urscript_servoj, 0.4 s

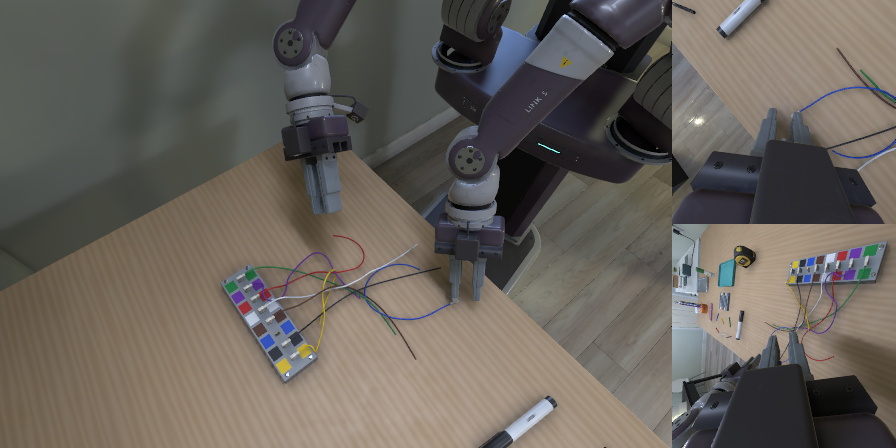R joints 9 23 19 92 71 45 -64, 571 -119 949, 45 61 -66, 21 -79 -58, 16. L joints -27 25 26 95 -54 40 94, 486 105 834, 33 41 -85, 43 -87 -26, 22. Torso joints 591. Camera 811 126 1423, -40 -37 -84, -67 74 -1
servoj([0.1563, 0.3985, 0.3241, 1.6031, 1.2321, 0.7875, -1.1213]) # right
rq_move(212) # right
servoj([-0.4655, 0.4395, 0.4534, 1.6617, -0.9459, 0.6957, 1.6349]) # left
rq_move(195) # left
set_torso([0.591])

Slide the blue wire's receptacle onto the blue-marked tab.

servoj([-0.3980, 0.4880, 0.3109, 1.7269, -0.7230, 0.6117, 0.7523]) # left
